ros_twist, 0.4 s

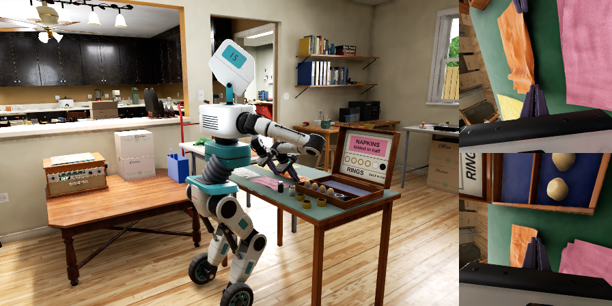R 394 -211 24, 60 -3 -80, -80 4 -60, 2. L 403 -21 23, 60 -3 -80, -80 4 -60, 2. Base. Camera -909 -1458 578, 54 81 -21, 83 -56 -2

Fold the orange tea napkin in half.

right_twist: {linear: {x: -0.004, y: 0.000, z: -0.004}, angular: {x: 0.00, y: 0.00, z: 0.00}}
right_gripper: {position: 0.003}
left_twist: {linear: {x: -0.002, y: 0.000, z: -0.003}, angular: {x: -0.01, y: -0.02, z: 0.00}}
left_gripper: {position: 0.003}
cmd_vel: {linear: {x: 0.000, y: 0.000}, angular: {z: 0.000}}
